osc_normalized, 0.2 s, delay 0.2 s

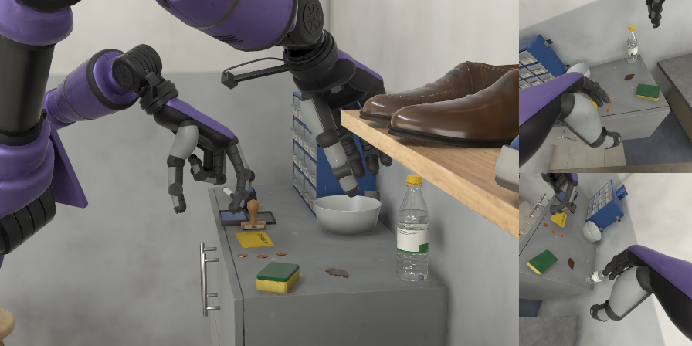R 602 -686 1056, 18 -30 -94, 93 36 6, 104, tips 26 17 218, 37 148 219, 7 147 219, -22 147 213, -46 146 194. L 638 -291 938, -23 -21 -95, -87 49 10, 101, tips 26 -16 218, 41 -141 219, 11 -146 219, -18 -70 116, -37 -69 104. Camera -622 -1435 1350, 77 61 -20, 62 -78 -1

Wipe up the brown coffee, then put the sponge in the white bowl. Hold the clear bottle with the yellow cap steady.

[0.166, 0.064, -0.034, -0.133, -0.057, 0.127, -0.15, 0.000, 0.013, 0.000, 0.000, -0.010, 0.000, 0.000, -0.007, 0.000, 0.000, 0.000, 0.000, 0.001, 0.006, 0.005, -0.026, -0.281, -0.025, -0.110, 0.060, -0.194, -0.07, -0.001, -0.001, 0.000, 0.000, 0.000, 0.000, 0.000, 0.010, 0.000, 0.000, 0.000, 0.000, 0.000, 0.000, 0.000]
